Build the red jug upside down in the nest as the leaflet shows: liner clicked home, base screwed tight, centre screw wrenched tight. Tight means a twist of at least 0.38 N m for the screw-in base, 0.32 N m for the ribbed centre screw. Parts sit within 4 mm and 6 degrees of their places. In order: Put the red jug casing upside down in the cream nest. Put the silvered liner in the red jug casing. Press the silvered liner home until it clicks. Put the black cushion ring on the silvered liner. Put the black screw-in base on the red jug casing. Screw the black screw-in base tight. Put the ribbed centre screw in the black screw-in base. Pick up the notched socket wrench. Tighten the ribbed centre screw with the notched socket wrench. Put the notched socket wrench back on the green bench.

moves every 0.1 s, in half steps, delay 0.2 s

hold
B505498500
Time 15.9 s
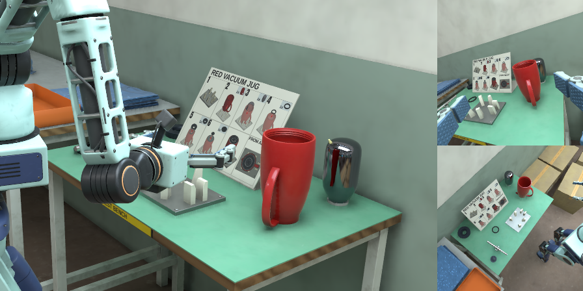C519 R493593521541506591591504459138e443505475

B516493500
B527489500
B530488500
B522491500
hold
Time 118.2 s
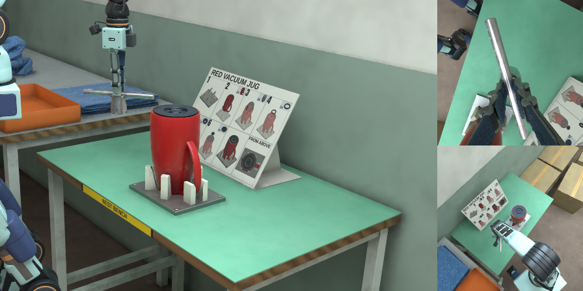C519 R429612689500600499512501599016e377476659

R464588536500412500500
R471588529500428502500
R478586520500446502500
R489576511502468500500
R494564505502488500500
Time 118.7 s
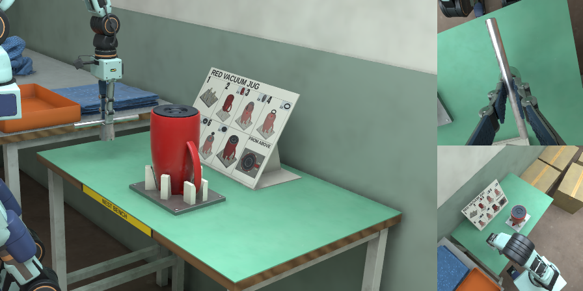C519 R419637699500600499437501578016e390486673

R498548502
R500536500500500500520
R500516498
R500502498
hold
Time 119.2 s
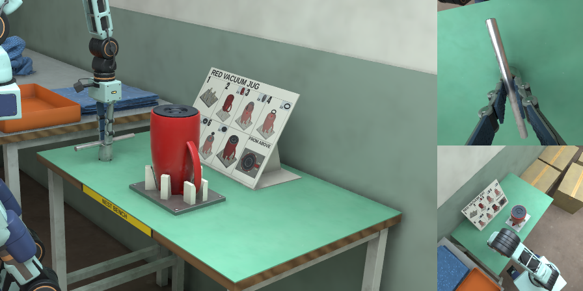C519 R418652701500600500430500571020e400498682

hold
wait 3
R500480500
R500460500
R500442500
R498432500
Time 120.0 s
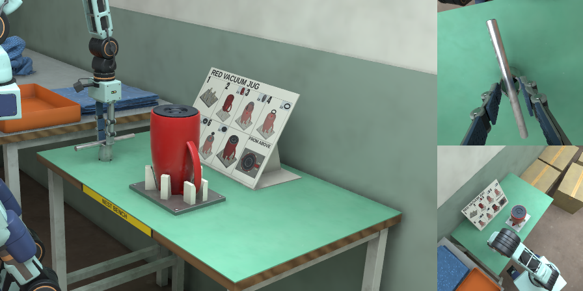C519 R418651700500600500430500572036e400497681

R500422500
R500420500500500500540
R500434500498500502540
R500454500498500502540
R502474500500500500532
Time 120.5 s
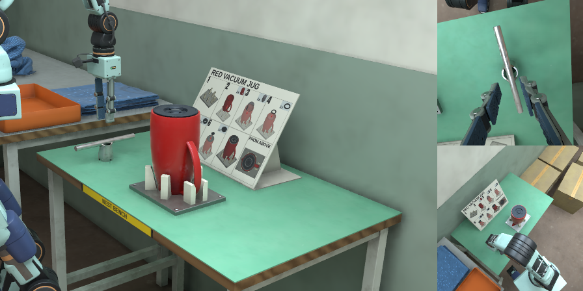C519 R418631701501600501430500571038e388484670

R500492500500500500500
hold
hold
hold
hold
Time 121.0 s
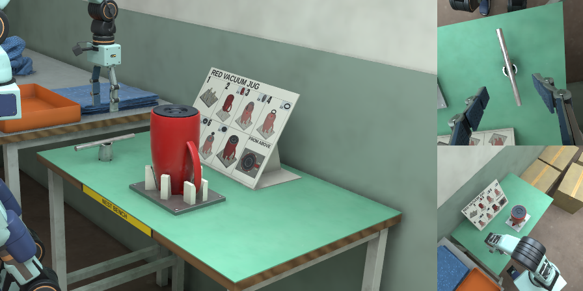C519 R418625700500600500430500571080e385481666

hold
hold
hold
hold
hold
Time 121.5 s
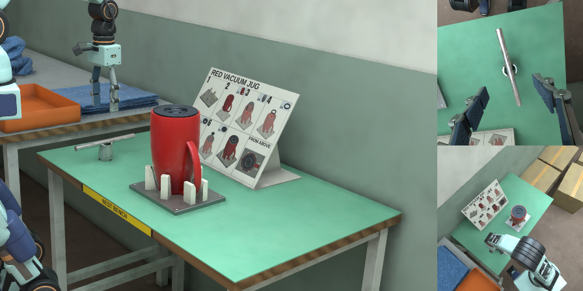C519 R418625701500600500430500571080e385481666

hold
hold
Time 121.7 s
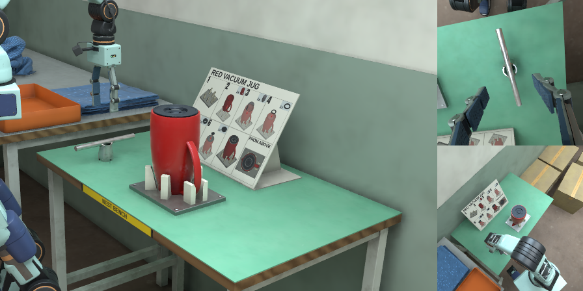C519 R418625701500600500430500571080e385481666

hold
hold
hold
hold
hold
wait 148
done
